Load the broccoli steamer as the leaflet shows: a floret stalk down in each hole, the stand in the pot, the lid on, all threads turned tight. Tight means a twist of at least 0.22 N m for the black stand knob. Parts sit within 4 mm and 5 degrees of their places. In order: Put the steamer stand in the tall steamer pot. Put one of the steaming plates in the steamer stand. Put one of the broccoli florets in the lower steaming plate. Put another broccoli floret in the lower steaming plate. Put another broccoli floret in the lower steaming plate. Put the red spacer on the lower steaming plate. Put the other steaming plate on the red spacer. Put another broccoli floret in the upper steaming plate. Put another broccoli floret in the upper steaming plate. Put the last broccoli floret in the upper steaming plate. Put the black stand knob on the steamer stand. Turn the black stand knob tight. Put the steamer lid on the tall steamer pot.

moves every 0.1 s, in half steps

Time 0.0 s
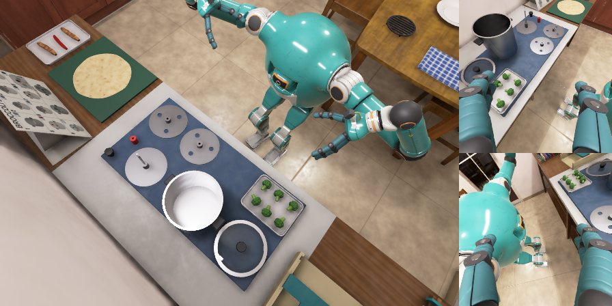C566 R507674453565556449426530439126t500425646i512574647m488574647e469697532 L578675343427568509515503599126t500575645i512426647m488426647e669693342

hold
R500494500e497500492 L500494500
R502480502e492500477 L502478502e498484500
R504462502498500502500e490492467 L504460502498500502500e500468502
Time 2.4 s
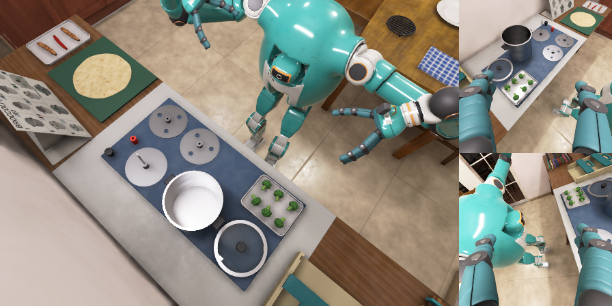C566 R498651426573556460437530428126t500425646i512574647m488574647e456684489 L586652329426568498500503600126t500575645i512426647m488426647e680664347

B555505571
B555506571
B554506569
B549505563
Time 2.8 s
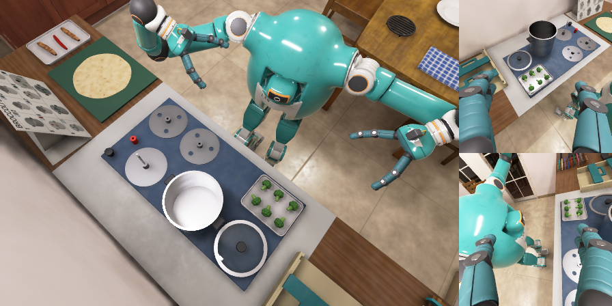C566 R494651387579556476454530417126t500425646i512574647m488574647e439684440 L600652311429568483479503598126t500575645i512426647m488426647e688664349

B542504554
B532503542
B521502529
B510501514
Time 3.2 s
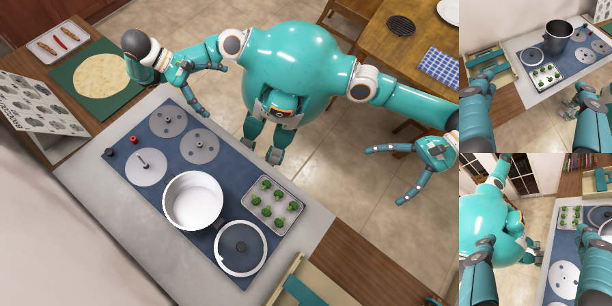C566 R495651366582556486464530412126t500425646i512574647m488574647e434684408 L610652302431568475468503595126t500575645i512426647m488426647e693664351

hold
hold
hold
hold
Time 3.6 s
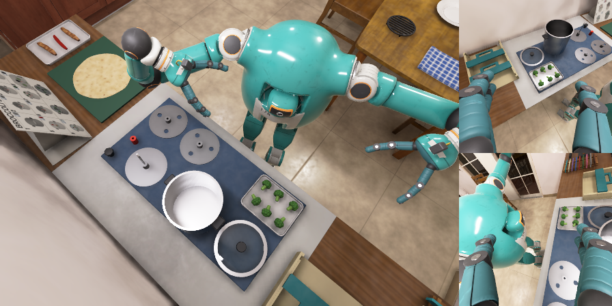C566 R495651367582556485464530412126t500425646i512574647m488574647e434684407 L610652303431568474468503595126t500575645i512426647m488426647e693664351

hold
hold
hold
R482512497508510505500t500502500i500498500m500498500e490486529
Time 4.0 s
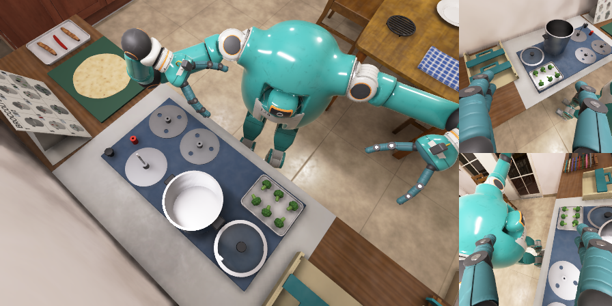C566 R495651366582556485464530412126t500425646i512574647m488574647e434684407 L610652303431568474468503595126t500575645i512426647m488426647e693664351

R463528489517522511500t500511500i500489500m500489500e480472559
R441546482529536520500t500512500i500488500m500488500e474448586
R424558474536546527500t500510499i500489499m500489499e480440585
R414564472538552529500t500507499i500490499m500490499e488428581
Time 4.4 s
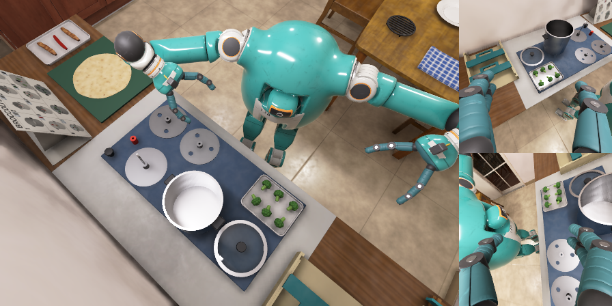C566 R481662362566572479435540435105t500438646i512560647m488560647e429675423 L610652303431568474468503595126t500575645i512426647m488426647e693664351

R412566471538554529500t500506500i500489500m500489500e495430566
R412570471534558529500t500506500i500488500m500488500
R412566471526562528500t500506500i500488500m500488500
R412566471522564528500t500508500i500488500m500488500 L500500500
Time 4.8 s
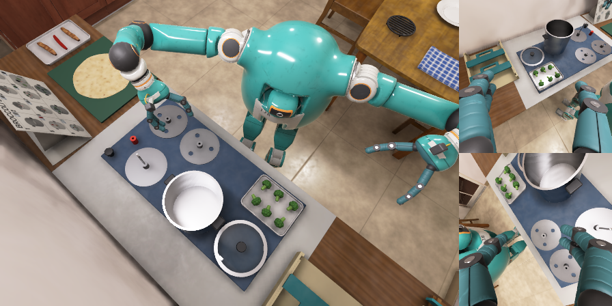C566 R461678355539589475408534480083t500445646i512546646m488546646e429664433 L610652303431568474468503595126t500575645i512426647m488426647e693664351

R414566472520566528500t500508500i500488500m500488500
R414568472516566527500t500509500i500488500m500488500
R414568472510566527500t500509500i500488500m500488500
R414568472504568526500t500509500i500495500m500495500
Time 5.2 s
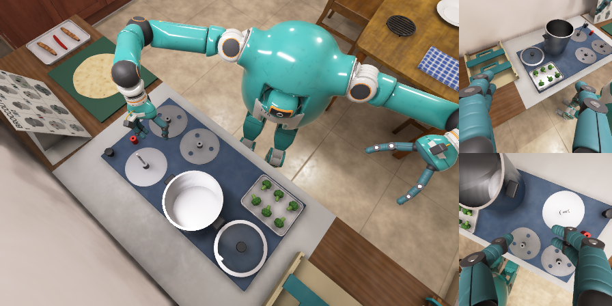C566 R441693350507596474406515530059t500456646i512532647m488532647e429661435 L610652303431568474468503595126t500575645i512426647m488426647e693664351

R416568470500568526500t500509500i500496500m500496500
R424566470498562524500t500512500i500498500m500498500
R434564475496554522500t500502500i500497500m500497500
R457558483497536516500t500509498i500490498m500490498
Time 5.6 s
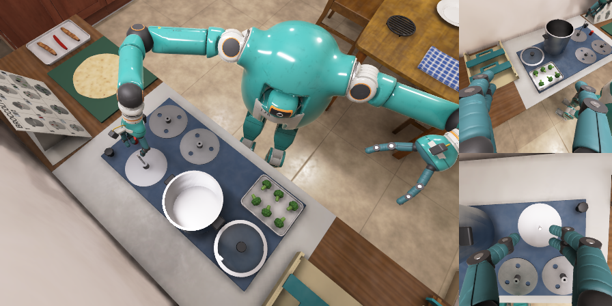C566 R425707344480595476426501567047t500465646i512529647m488529647e429666431 L610652303431568474468503595126t500575645i512426647m488426647e693664351

R481550491499518508500t500502500i500499500m500499500
R496536498t500510498i500495499m500495499
R500524500t500501501i500504501m500504501
R500512500
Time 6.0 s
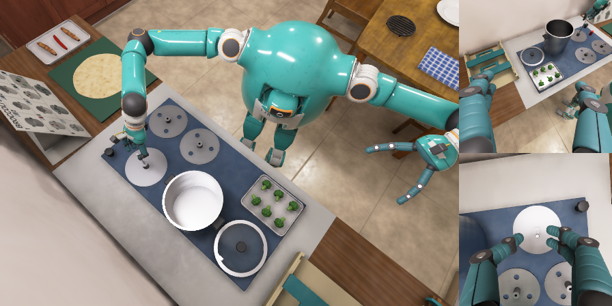C566 R423714344477595477429500570038t500471645i512526646m488526646e429669431 L610652303431568474468503595126t500575645i512426647m488426647e693664351

hold
hold
hold
R500508500
R498520500
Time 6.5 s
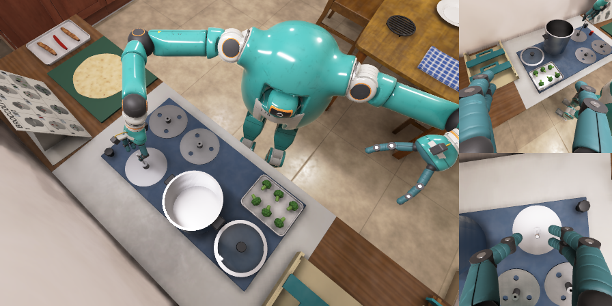C566 R423715344477595477429500570042t500470646i512529647m488529647e429669431 L610652303431568474468503595126t500575645i512426647m488426647e693664351

R496540500
R496556498
R498568498
R498574500
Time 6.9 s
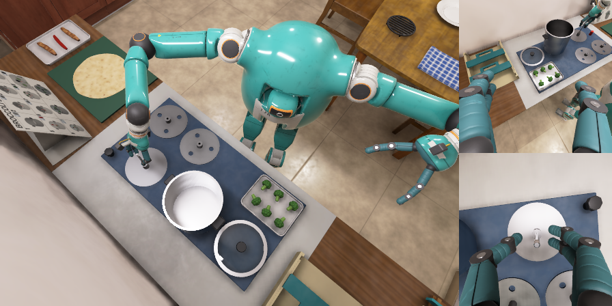C566 R423728344477595477429500570042t500470646i512529647m488529647e429674431 L610652303431568474468503595126t500575645i512426647m488426647e693664351

R500576500
R500574500
R500562500
R500550500
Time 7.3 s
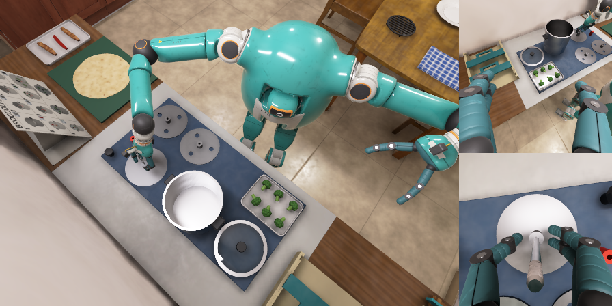C566 R423743344477595477429500570042t500470646i512529647m488529647e429681431 L610652303431568474468503595126t500575645i512426647m488426647e693664351

R500532500
R500518500
R500506500
R500502500
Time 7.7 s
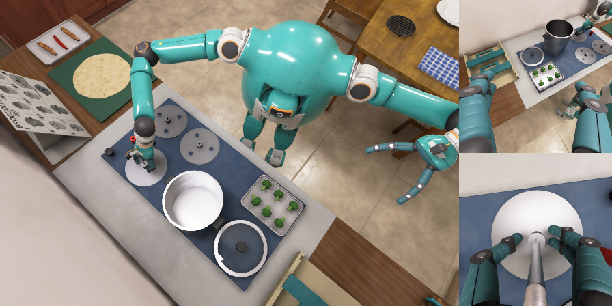C566 R423746344477595477429500570042t500470646i512529647m488529647e430683431 L610652303431568474468503595126t500575645i512426647m488426647e693664351

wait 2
Rt500505500i500495500m500495500
hold
Rt500506500i500495500m500495500
Rt500505500i500495500m500495500
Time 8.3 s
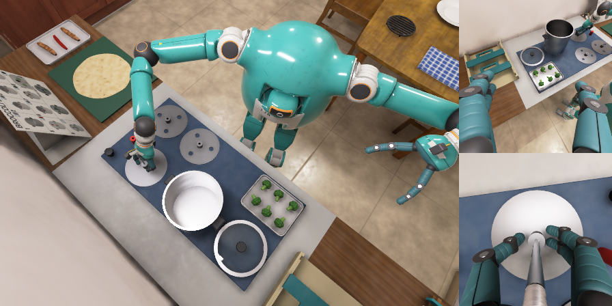C566 R423746344477595477429500570033t500475646i512524647m488524647e430683431 L610652303431568474468503595126t500575645i512426647m488426647e693664351

Rt500505500i500495500m500495500
Rt500505500i500495500m500495500
Rt500505500i500495500m500495500
Rt500505500i500495500m500499500
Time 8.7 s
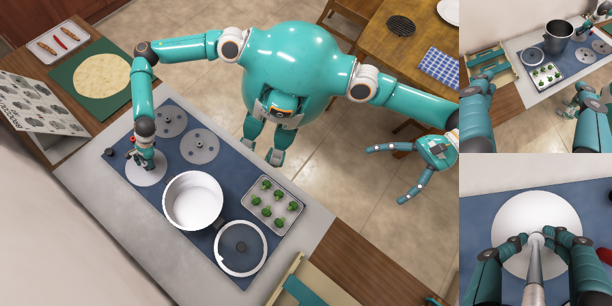C566 R423746344477595477429500570022t500480646i512519647m488520647e430683431 L610652303431568474468503595126t500575645i512426647m488426647e693664351

Rt500501500i500495500
Ri500495500
Ri500495500
Ri500495500
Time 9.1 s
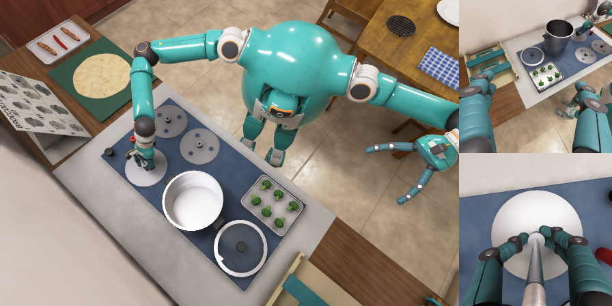C566 R423746344477595477429500570019t500481646i512513647m488520647e430683431 L610652303431568474468503595126t500575645i512426647m488426647e693664351

Ri500494500
Rt500506498i500497499m500495499
Rt500513495i500493496m500490497
Rt500519492i500489494m500486495
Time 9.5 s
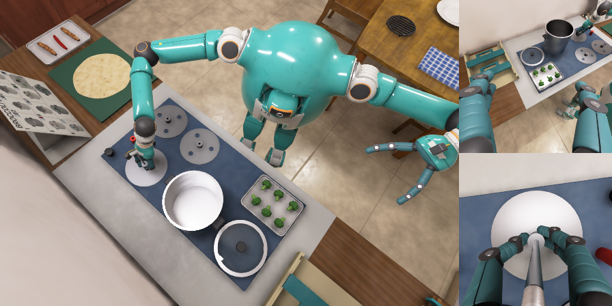C566 R423746344477595477429500570015t500483645i512510646m488519647e430683431 L610652303431568474468503595126t500575645i512426647m488426647e693664351

Ri500488494
Ri500489495m500486495
Rm500485495
Ri500491496
hold
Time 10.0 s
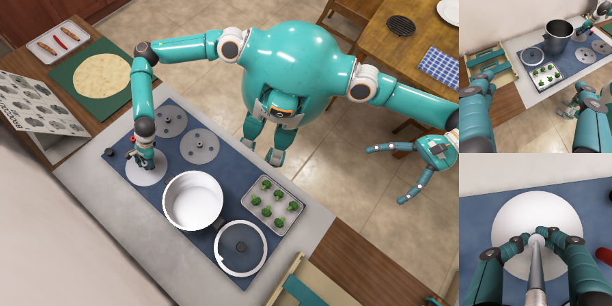C566 R423746344477595477429500570013t500484645i512508645m488519647e430683431 L610652303431568474468503595126t500575645i512426647m488426647e693664351

R500492500
R500480500
R500458498
R504432498t500518492i500490496m500483494
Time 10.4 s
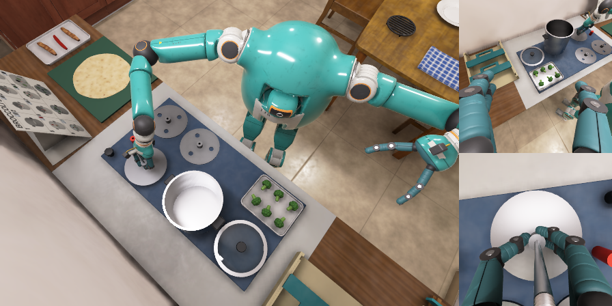C566 R423742343477595477429500570012t500484645i512508645m488519647e430681431 L610652303431568474468503595126t500575645i512426647m488426647e693664351

R508408497t500521490i500488494m500481492
R513394493t500523489i500487494m500479491
R519390487t500522489m500478491
R526390480t500522489
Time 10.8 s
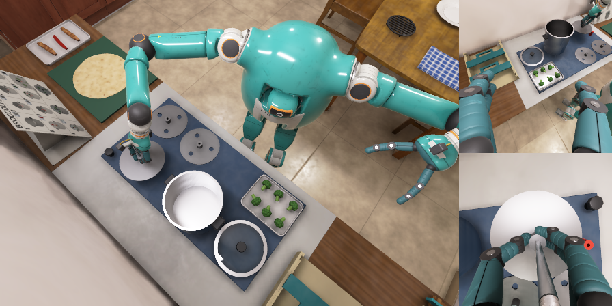C566 R425721342477595477429500570011t500485645i512507645m488520647e429673429 L610652303431568474468503595126t500575645i512426647m488426647e693664351

R534396472m500477491
R545404465
R555422458
R568444447e516492419
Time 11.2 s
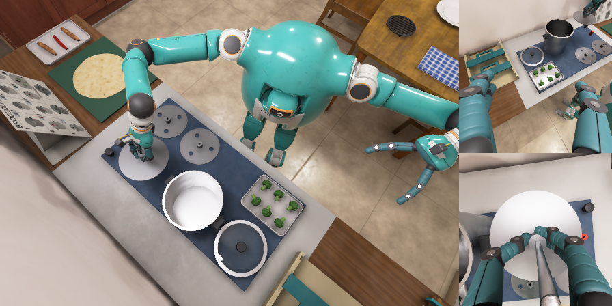C566 R434701334477595477429500570011t500485645i512507645m488520647e430670416 L610652303431568474468503595126t500575645i512426647m488426647e693664351

R581464436e522476415
R589480430e526464418
R592488429498500500500e535468412
R594490429e540472415
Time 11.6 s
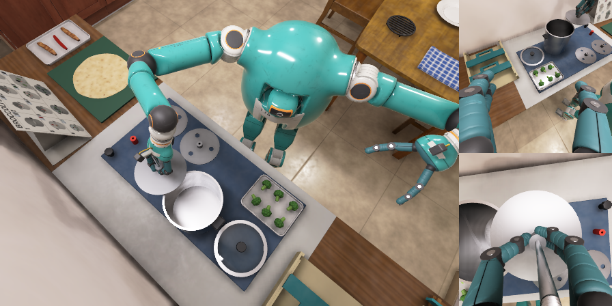C566 R453696320477595477429499570011t500485645i512507645m488520647e436664397 L610652303431568474468503595126t500575645i512426647m488426647e693664351

R592486429e548474415
R592488429e555476414
R585492434e556476424
R577496441e555482436
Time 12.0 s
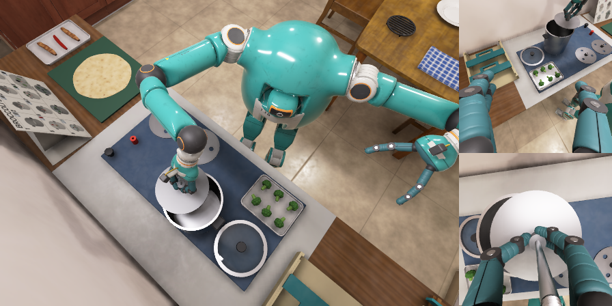C566 R472695305477594477429499570011t500485645i512507645m488520647e447659379 L610653303431568475468503595126t500575645i512426647m488426647e693664351

R555506458i500489495m500476490
R530526478
R509532493
R500524498
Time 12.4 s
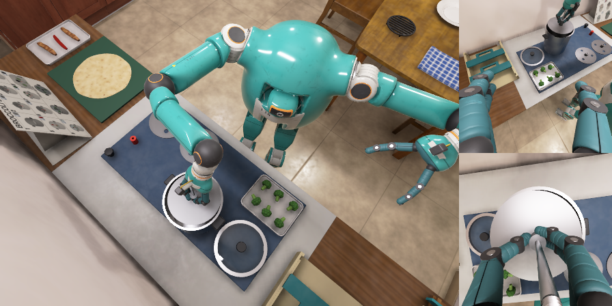C566 R479699299477594477429500570011t500485645i512507645m488520647e453660373 L610652303431568474468503595126t500575645i512426647m488426647e693664351

R500514502
R502504502
hold
hold
